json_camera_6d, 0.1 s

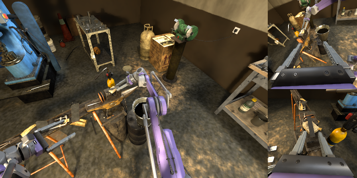R -137 -16 1013, -84 47 29, -18 -72 67, 43. L -320 189 562, 51 -23 83, 74 61 -28, 80. Camera 1024, 0 -68 -74
{"right": {"position": [-0.137, -0.016, 1.013], "rotation": [-0.521, -0.508, -0.686, -0.175, -0.723, 0.668], "gripper": 0.043}, "left": {"position": [-0.320, 0.189, 0.562], "rotation": [0.440, -0.759, -0.480, 0.741, 0.609, -0.283], "gripper": 0.080}}

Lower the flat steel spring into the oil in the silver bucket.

{"right": {"position": [-0.137, -0.016, 1.013], "rotation": [-0.521, -0.507, -0.686, -0.176, -0.723, 0.668], "gripper": 0.003}, "left": {"position": [-0.320, 0.189, 0.562], "rotation": [0.440, -0.759, -0.480, 0.741, 0.609, -0.284], "gripper": 0.080}}
